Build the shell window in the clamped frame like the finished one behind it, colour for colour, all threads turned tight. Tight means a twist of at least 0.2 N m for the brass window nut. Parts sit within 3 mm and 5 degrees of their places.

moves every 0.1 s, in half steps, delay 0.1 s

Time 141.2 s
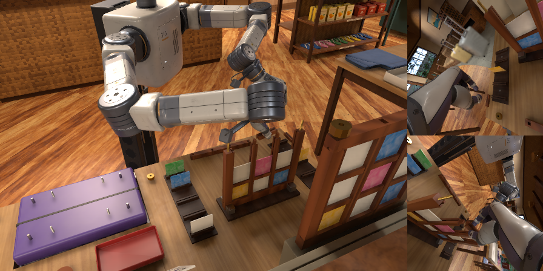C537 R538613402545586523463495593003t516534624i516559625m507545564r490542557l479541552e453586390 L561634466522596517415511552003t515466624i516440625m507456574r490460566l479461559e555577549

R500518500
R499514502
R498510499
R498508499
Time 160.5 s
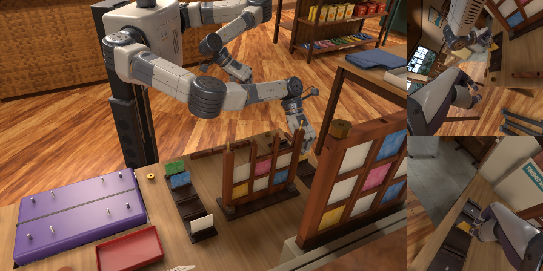C537 R582661441500600500538500407000t515539625i517553626m506543574r490540566l479539559e500598425 L536634497522596517415511552003t515466624i516440625m507456574r490460566l479461559e558572563

R494438492t501511495i502489495r500500497
R477416481m500500497r500500497l501500497e480452462
R461400469498502499500t501512496i502489496m500500497r500500497e466444447
R449398464496504499500m500500497r500500497l501501497e462444446
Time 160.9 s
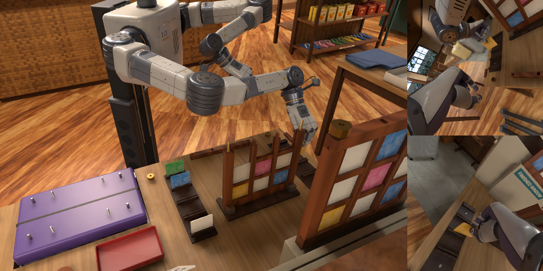C537 R579647438500600500538500407000t515541624i517553625m506543571r490540563l479539557e497590419 L536634497522596517415511552003t515466624i516440625m507456574r490460566l479461559e558572563

R445400466496506499500m500500497r500500497e462448452
R442402469494506500500
R444400470493506499500m500500497r500500497l500500498
R444400470493506499500e457448464
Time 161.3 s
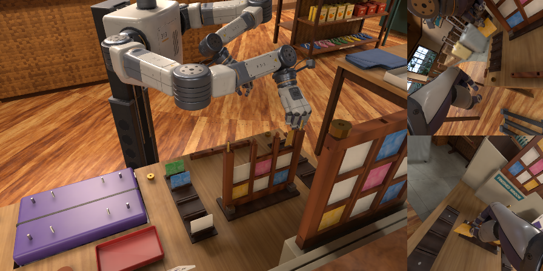C537 R568627431502600496534496406000t515541624i517553626m506543567r490540560l479540554e489580410 L536634497522596517415511552003t515466624i516440625m507456574r490460566l479461559e558573563

R446400464496506499500t502511496m500500497r500501497l500500498e458432469
R451402456496506499500e452418473
R460404445494506500500m500501498l500501499e450416478
R468408436494506500500e451424484
